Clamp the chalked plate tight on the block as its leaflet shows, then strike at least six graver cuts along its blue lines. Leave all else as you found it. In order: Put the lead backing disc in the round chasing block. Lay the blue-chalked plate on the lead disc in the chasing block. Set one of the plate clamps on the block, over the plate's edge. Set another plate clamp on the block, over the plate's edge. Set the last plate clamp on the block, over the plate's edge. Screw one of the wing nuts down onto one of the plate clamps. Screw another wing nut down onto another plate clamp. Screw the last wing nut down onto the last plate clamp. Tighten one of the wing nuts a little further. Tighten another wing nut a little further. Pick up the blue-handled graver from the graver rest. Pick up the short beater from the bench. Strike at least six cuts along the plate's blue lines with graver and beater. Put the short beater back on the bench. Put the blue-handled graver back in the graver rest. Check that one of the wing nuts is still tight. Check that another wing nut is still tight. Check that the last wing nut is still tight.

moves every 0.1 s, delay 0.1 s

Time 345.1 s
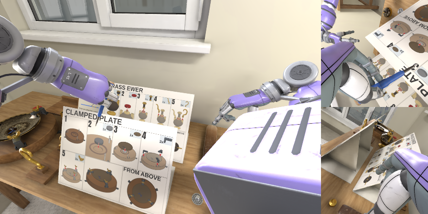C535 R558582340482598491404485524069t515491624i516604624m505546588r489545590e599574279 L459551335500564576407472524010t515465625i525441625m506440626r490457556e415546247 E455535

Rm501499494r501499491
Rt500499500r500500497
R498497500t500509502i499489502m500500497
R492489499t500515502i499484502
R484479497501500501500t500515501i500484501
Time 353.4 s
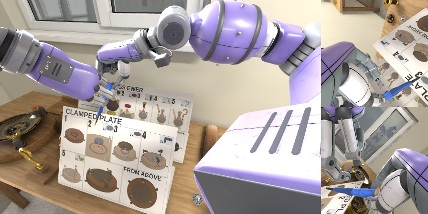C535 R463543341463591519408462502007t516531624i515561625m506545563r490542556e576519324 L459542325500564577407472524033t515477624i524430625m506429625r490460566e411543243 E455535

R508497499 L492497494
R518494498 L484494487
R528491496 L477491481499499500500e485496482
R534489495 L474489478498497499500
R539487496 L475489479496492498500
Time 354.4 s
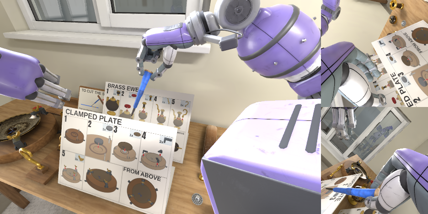C535 R493534338462590519409460506007t516531624i516561625m506545563r490542556e591542312 L441536310489573567402481505033t515477624i524430625m506429625r490460566e401540231 E455535

R541494500491512505500 L478497486493484493500
R540497502491513505500 L478499487494484493500
R540502504491514505500 L478501487495484492500
R540507506490514505500 L477502487495484492500
R538511509490514506500 L477503487495485491500
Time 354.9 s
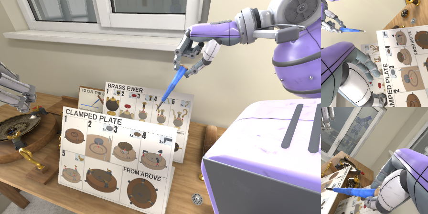C535 R515532338456589515417454532007t516531624i516561625m506545563r490542556e595559302 L428535302482583553403494476033t515477624i524430625m506429625r490460566e396540222 E455535

R537514512491513506500 L477505488496485491500
R534517513491513505500e504519477 L477507489497484491500
R534520513491514505500 L476508489498484491500e493506476
R534521513491514506500 L476508489499484491500
R532521514491513506500 L477508489499484491500
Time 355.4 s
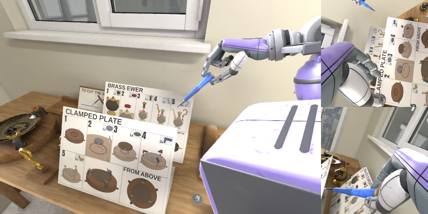C535 R534540344450586511434454559007t516531624i516561625m506545563r490542556e596571290 L416538295483589542414507449033t515477624i524430625m506429625r490460566e392543211 E455535

R532522515491513505500 L477509489499484490500
R532522514491513505500 L477509489500484490500
R532522513492513505500 L477509489501485491500
R531521513492513506500 L477509489502485491500
R531521514491514506500 L477509489503484491500
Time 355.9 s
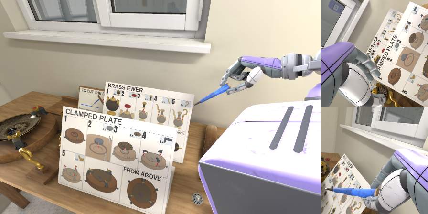C535 R552552351443581510457459580007t516531624i516561625m506545563r490542556e595579280 L403543289487592537436521426033t515477624i524430625m506429625r490460566e391548198 E455535

R532522514491514505500 L476509489503484491500
R532521513491513505500 L477509489504485491500
R532522514491513506500 L477510488504484491500
R530523515491514506500 L477510488505484492500
R527524515492514505500 L477509488506484493500
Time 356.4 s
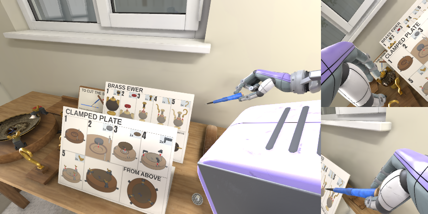C535 R569563359436576512483471594007t516531624i516561625m506545563r490542556e595581275 L391548283492591540466535413033t515477624i524430625m506429625r490460566e392554183 E455535

R522528517491514505500 L476510488506484493500
R516531519491513506500 L477510488506484493500
R506532520492513506500 L477510488507484493500
R499532520492513505500 L478510488508484494500
R494530518492512505500 L479509488507485495500
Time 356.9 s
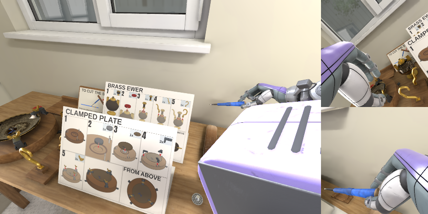C535 R579578369431571516509487599007t516531624i516561625m506545563r490542556e593584274 L378553277491587548498548412033t515477624i524430625m506429625r490460566e396557169 E455535

R492526515493511504500 L482507490506487496500e507498480
R493521513495509503500 L485507492505490497500
R495515510496507503500 L489505494504493498500
R497508505 L494503497503496499500
hold
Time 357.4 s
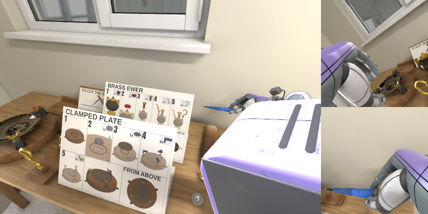C535 R575591377429568520528500596007t516531624i516561625m506545563r490542556e589587275 L369557272486582555520557420033t515477624i524430625m506429625r490460566e399557160 E455535

hold
hold
hold
Re486511508
R501500500e471520517
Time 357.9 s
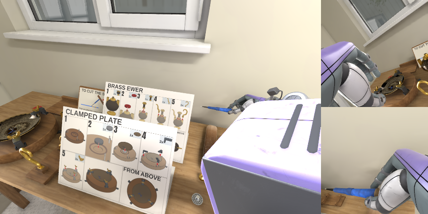C535 R575592377429568521528500596007t516531624i516561625m506545563r490542556e589588275 L369557272485582556521558421033t515477624i524430625m506429625r490460566e400557159 E455535

Re464521523
Re463516525
Re463512526
Re464507528
Re465503529
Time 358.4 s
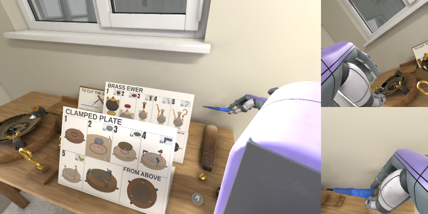C535 R575592377429567521528500596007t516531624i516561625m506545563r490542556e571597287 L369557272485582556521558421033t515477624i524430625m506429625r490460566e400557159 E455535

Re466498529
Re467494529
Re469490529
Re470487529
Re472484529
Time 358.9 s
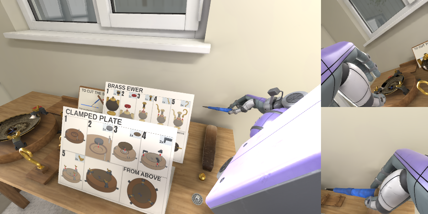C535 R575592377429567521528500596007t516531624i516561625m506545563r490542556e553595303 L369557272485582556521558421033t515477624i524430625m506429625r490460566e400557159 E455535

Re475481528
Re478478526
Re479475525
R500500500e482473524
Re485472522
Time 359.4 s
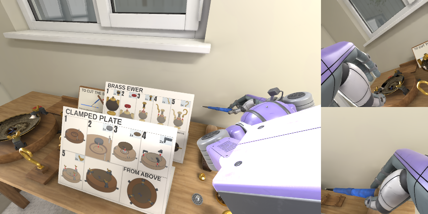C535 R575592377429567521528500596007t516531624i516561625m506545563r490542556e540584318 L369557272485582556521558421033t515477624i524430625m506429625r490460566e400557159 E455535

Re487470521
Re490467519
Re492466518
Re494465516
Re497464514
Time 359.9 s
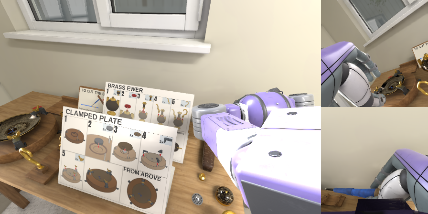C535 R575592377429567521528500596007t516531624i516561625m506545563r490542556e533567329 L369557272485582556521558421033t515477624i524430625m506429625r490460566e400557159 E455535

Re500462513
Re501472509
hold
hold
hold
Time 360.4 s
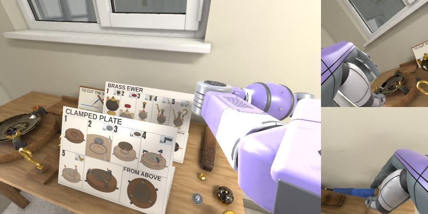C535 R575592377429567521528500596007t516531624i516561625m506545563r490542556e533552334 L369557272485582556521558421033t515477624i524430625m506429625r490460566e400557159 E455535

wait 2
R503500500500501500500
R508500501500502500500e504506498
R513500502500504500500e507512497
R517500503500505500500e510516495
R520498504500505500500e513520494
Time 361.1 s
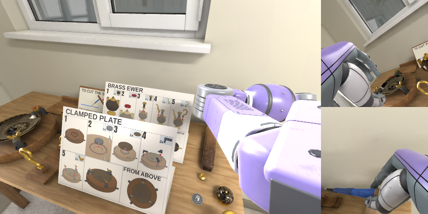C535 R578592378430568523531500595007t516531624i516561625m506545563r490542556e535555334 L369557272485582556521558421033t515477624i524430625m506429625r490460566e400557159 E455535

R523496504500506500500e516522492
R524495504500506501500e519524489
R524493504501505501500e522525487
R522492504501504500500e523525485
R518490505501503500500e524525482
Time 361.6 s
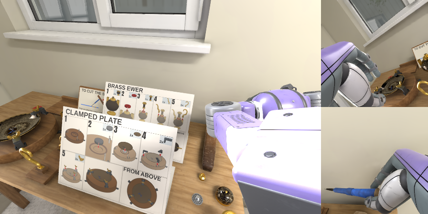C535 R590590380432567529540501592007t516531624i516561625m506545563r490542556e544567329 L369557272485582556521558421033t515477624i524430625m506429625r490460566e400557159 E455535

R513489504e524523480
R509491503e525523478
R505492502500499500500e526522477
R500493501501497501500e525518476
R497495499501496501500e525517475
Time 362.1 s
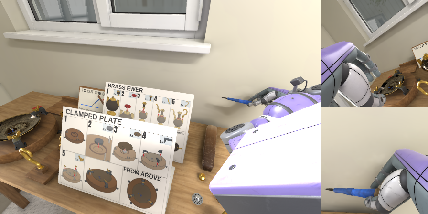C535 R597585382433568530541500591007t516531624i516561625m506545563r490542556e558579318 L369557272485582556521558421033t515477624i524430625m506429625r490460566e400557159 E455535

R495497498501496501500e523514475
R493499497501495501500e522513474
R493500495501495501500e520509475
R493502494500496501500e518508477
R493502494500497500500e516506478
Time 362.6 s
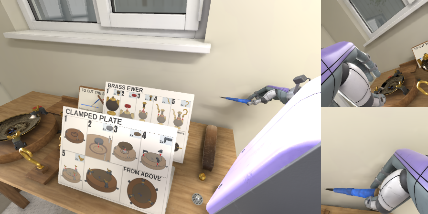C535 R594583381430567525534500594007t516531624i516561625m506545563r490542556e570586304 L369557272485582556521558421033t515477624i524430625m506429625r490460566e400557159 E455535

R494502495500497500500e513505481
R495501495e511503485
R497502496501499501500e508503488
R498501498501499501500e505501492
R499501499
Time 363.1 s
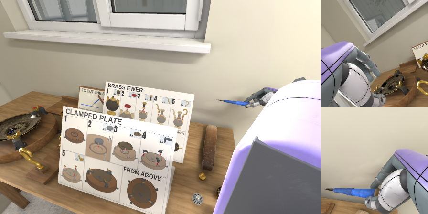C535 R591584378429567522530500596007t516531624i516561625m506545563r490542556e577589294 L369557272485582556521558421033t515477624i524430625m506429625r490460566e400557159 E455535

hold
hold
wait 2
R499498503
R497495509500502500500e508496497
R493492516500503500500e515492492
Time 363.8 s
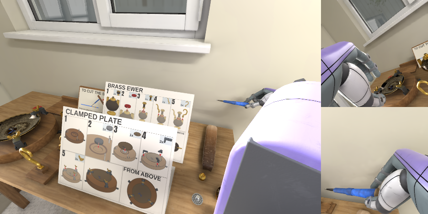C535 R591584378428566522529500596007t516531624i516561625m506545563r490542556e578589294 L369557272485582556521558421033t515477624i524430625m506429625r490460566e400557159 E455535

R486491521500503500500e520489491
R477493524500503500500e523486490
R467501523e524484487
R459509518501500500500e524482486
R455518510501498500500e522482485
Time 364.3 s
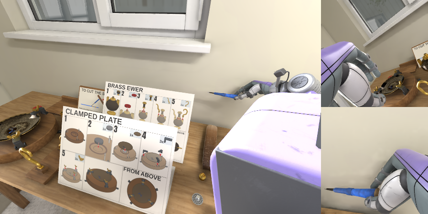C535 R581581389430567525533500594007t516531624i516561625m506545563r490542556e589582289 L369557272485582556521558421033t515477624i524430625m506429625r490460566e400557159 E455535

R455526502500497500500e521481486
R459530495e518482487
R467531490500498501500e515485488
R476524489e511488491
R485518491e507492494
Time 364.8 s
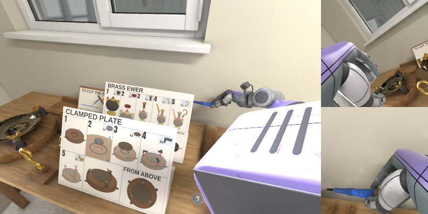C535 R559595390429567522530500596007t516531624i516561625m506545563r490542556e599572282 L369557272485582556521558421033t515477624i524430625m506429625r490460566e400557159 E455535

R493509495t503523492i504479492m500500499r500501500e503496497
hold
R500500500
hold
hold
